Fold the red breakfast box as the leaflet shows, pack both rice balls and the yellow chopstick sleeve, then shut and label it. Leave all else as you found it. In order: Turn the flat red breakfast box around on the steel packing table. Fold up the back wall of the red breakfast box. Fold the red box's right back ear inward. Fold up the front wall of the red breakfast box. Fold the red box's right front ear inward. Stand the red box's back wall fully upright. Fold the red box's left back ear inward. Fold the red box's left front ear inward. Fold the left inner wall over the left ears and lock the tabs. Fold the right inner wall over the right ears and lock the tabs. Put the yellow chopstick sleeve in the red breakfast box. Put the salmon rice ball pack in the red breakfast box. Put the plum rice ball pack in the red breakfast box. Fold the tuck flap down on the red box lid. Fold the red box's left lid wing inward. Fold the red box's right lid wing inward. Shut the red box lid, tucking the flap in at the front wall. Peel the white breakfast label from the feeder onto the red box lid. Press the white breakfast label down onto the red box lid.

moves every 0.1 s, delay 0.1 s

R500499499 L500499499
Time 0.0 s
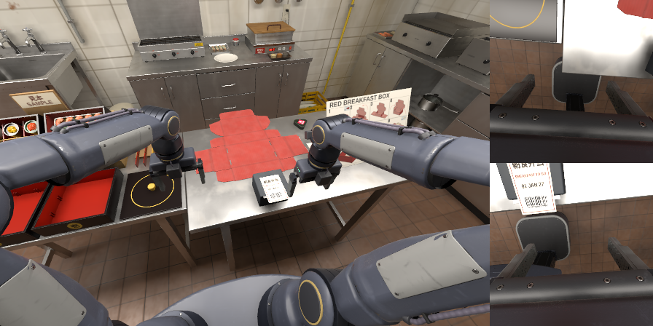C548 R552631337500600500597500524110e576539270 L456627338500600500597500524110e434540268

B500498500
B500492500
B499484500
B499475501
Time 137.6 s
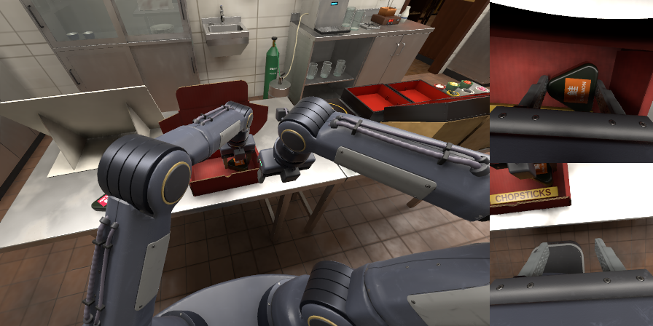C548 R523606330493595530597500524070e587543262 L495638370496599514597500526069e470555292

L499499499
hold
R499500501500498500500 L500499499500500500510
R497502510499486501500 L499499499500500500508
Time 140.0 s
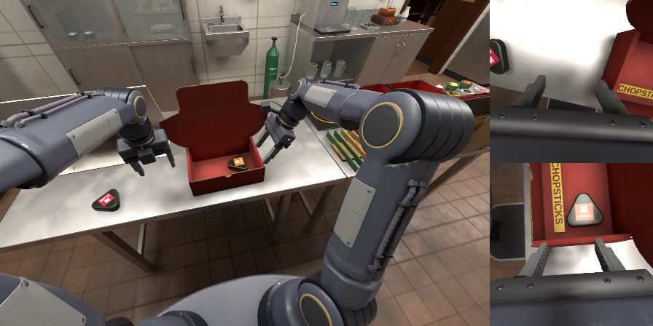C548 R516621367451586486473500596070e558544303 L433615342495599513591499541077e435537258

L447511481500497501500
L447512481500497500500
L446512480500497500500
L446512480500497500500
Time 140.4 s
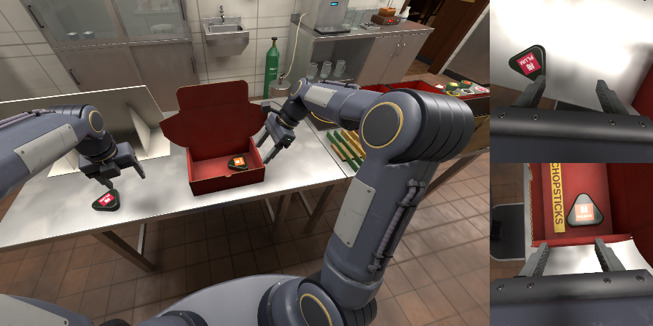C548 R516621367450586486473500596070e558544303 L411620334494599513590499544077e428538253

L450511481500497501500
L469507488
hold
hold
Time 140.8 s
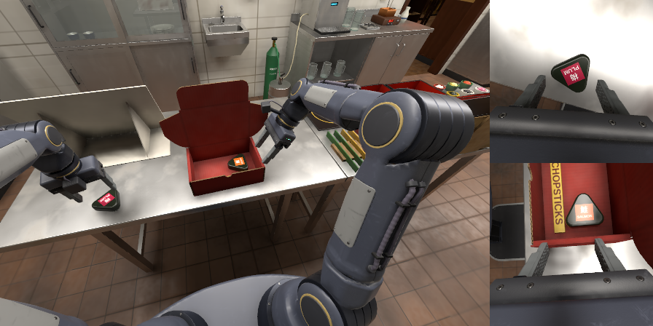C548 R516621367451586486473500596070e559544303 L395624328494599512588500547077e426538253

L501499499
hold
hold
L501499500
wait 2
L501500499
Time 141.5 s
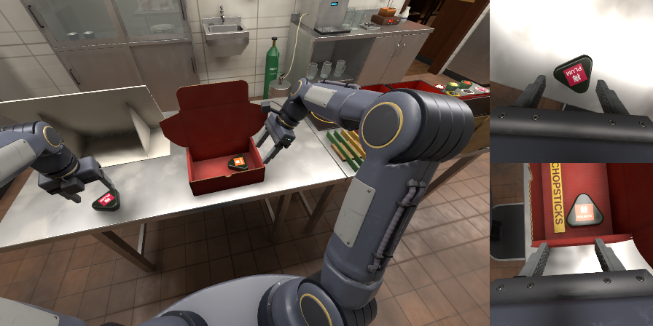C548 R516621367451586486473500596070e558544303 L395624328493599512588500547077e426538253

hold
hold
L500505501500500500511
L499513503500501500500
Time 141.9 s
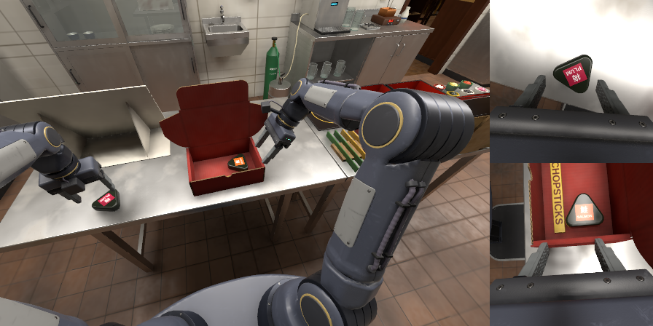C548 R516621367451586486473500596070e558544303 L395625328493599512588500547077e426538253

L499522503500502500500
L499527502
L500527500
L500523499
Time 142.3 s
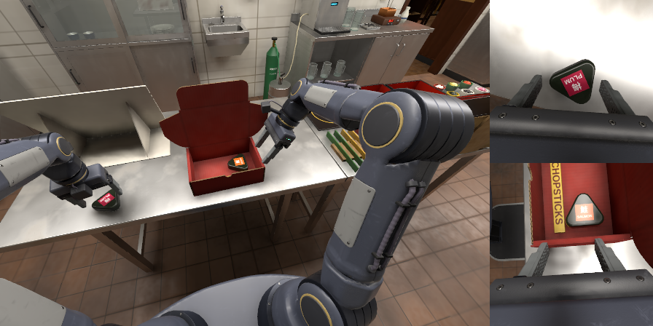C548 R516621367451586486473500596070e558544303 L395636329494599512589500546088e426540259

L501513499
hold
hold
hold
L500499500500500500497
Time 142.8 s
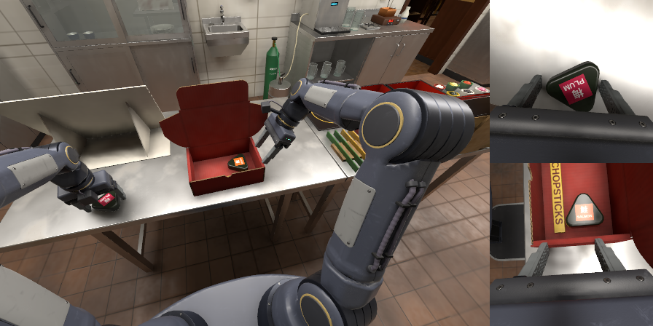C548 R516621367451586486473500596070e558544303 L395639329494599512589500546088e426540261

hold
hold
hold
L500499499500500500496
hold
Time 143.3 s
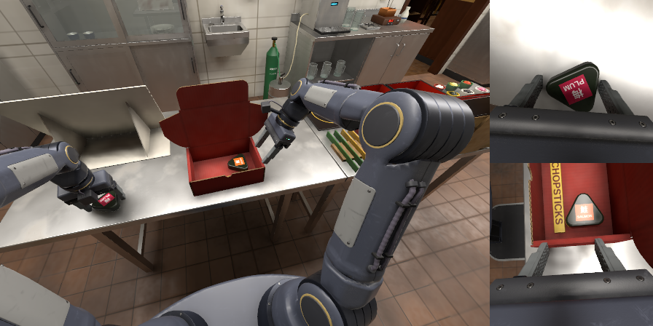C548 R516621367451586486473500596070e558544303 L395639329494599512589500546084e426540261

L500499499500500500497
hold
L501500500500500500497
hold
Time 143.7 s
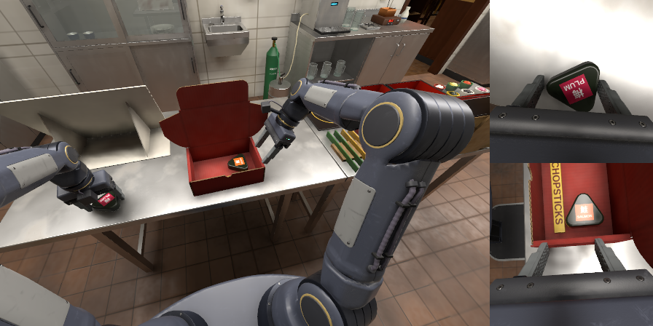C548 R516621367451586486473500596070e558544303 L395639329494599512589500546078e426540261

L500500500500500500497
L500499499
L500499499500500500497
hold
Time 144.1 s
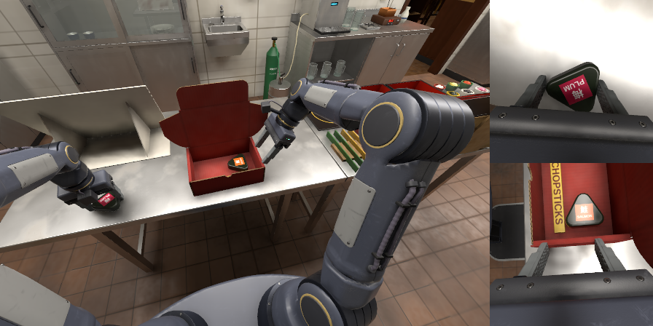C548 R516621367451586486473500596070e558544303 L395639329494599512589500546072e426540261

L500499499500500500497
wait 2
L501500500501500500496
L501499500501500500509
hold
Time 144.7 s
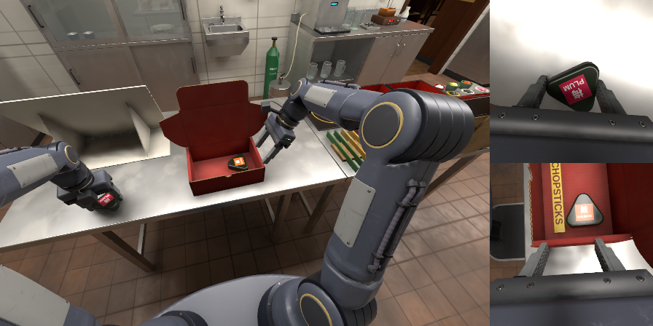C548 R516621367451586486473500596070e558544303 L395639329494599513589500546072e425540260

hold
L500500499
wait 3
L501484500
L504469501
L517463506500501500500e508495487
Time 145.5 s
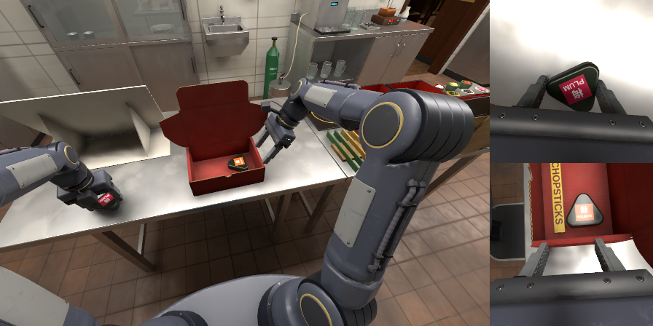C548 R516621367451586486473500596070e559544302 L395635329494599513589500546072e426539257

L532471511499502500500
L543477516500503500500
L547481517500503500500
L549483517500503500500
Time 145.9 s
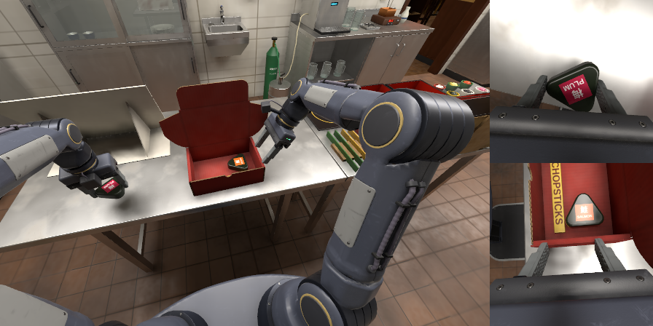C548 R516621367451586486473500596070e558544303 L408624334494599513590500543072e430538256

L548484517500503500500
L549484518500503500500
L549485518500503500500
L549487518500503500500
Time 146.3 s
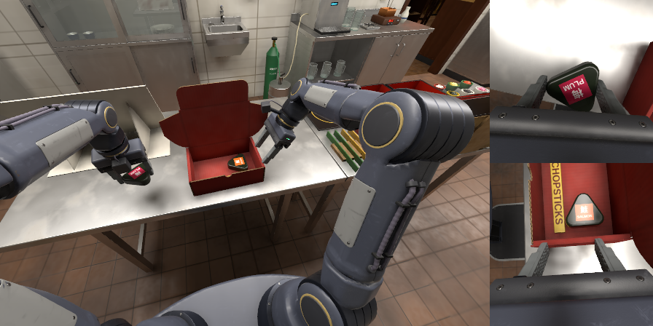C548 R516621367451586486473500596070e558544303 L427617342494599512592501539072e436537260

L549488519501504499500
L550490520501504499500
L550492520500504500500
L550496521500504500500
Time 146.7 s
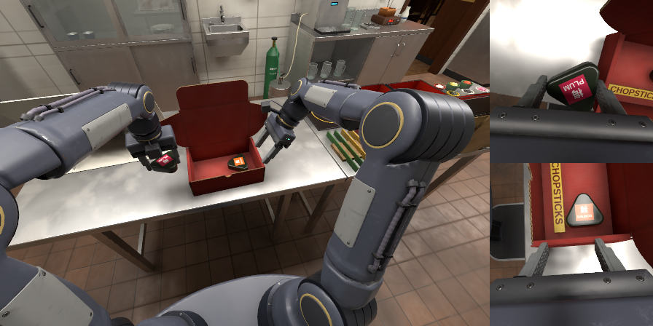C548 R516621367451586486473500596070e558544303 L447613350495599513594500535072e444539267

L549499522500505500500
L548501522501505500500
L544504521501505500500
L531513516e521510519
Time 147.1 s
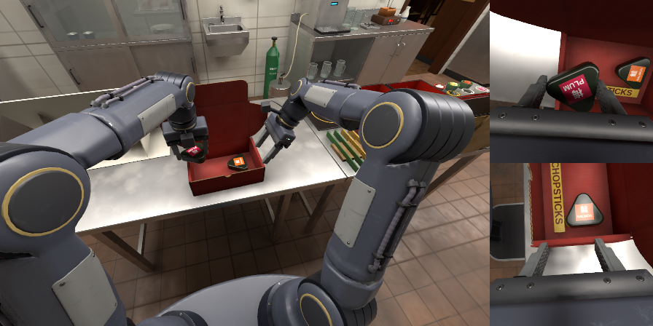C548 R516621367450586486473500596070e558544302 L467613359495599513596501528072e454543277

L513522511e513508514
L501529505500500499500e505506510
L499535501
L499537499
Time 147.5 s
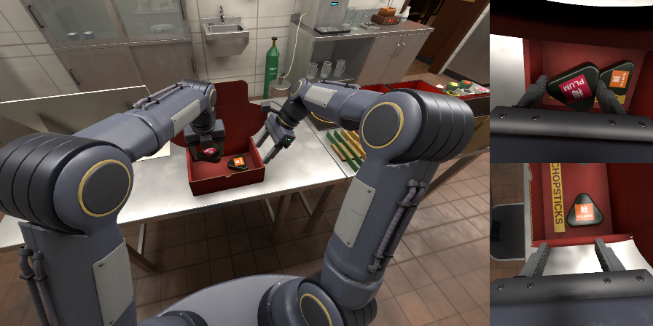C548 R516621367450586486473500596070e558544302 L473623364496599513596500527072e457546282

L500536499
L499528499
L499519499
L499508499
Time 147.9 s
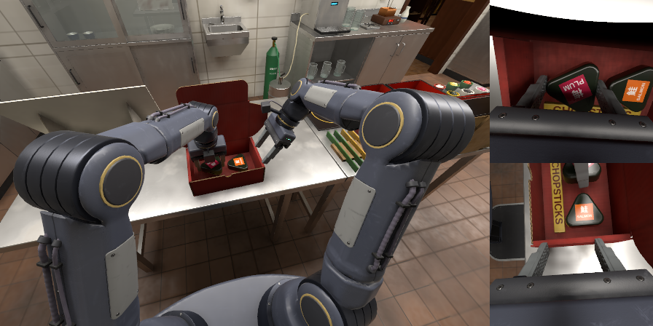C548 R516621367450586486473500596070e558544302 L473636363496599513596500527072e459548286

hold
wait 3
L500500499500500500510
L500500499500500500508
hold
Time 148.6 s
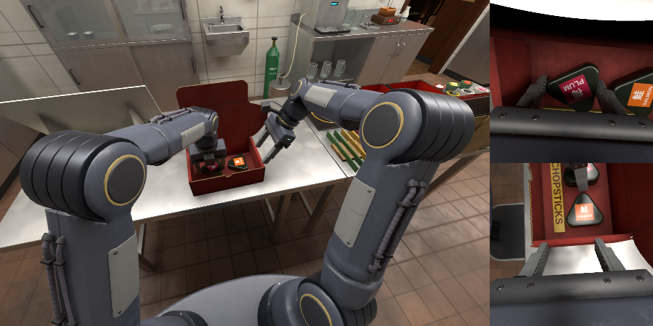C548 R516621367450586486473500596070e558544302 L473638363496599513596500527072e459548286

hold
hold
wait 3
L499491499
L499475499
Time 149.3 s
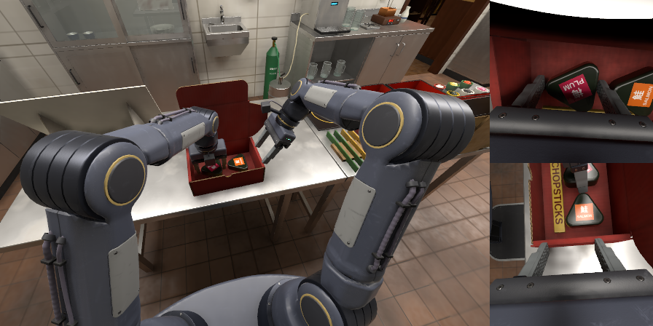C548 R516621367450586486473500596070e558544302 L473638363496599513596500527080e459548286

L500459498
L501449495
L497447491500497497500
L488450487499491491500
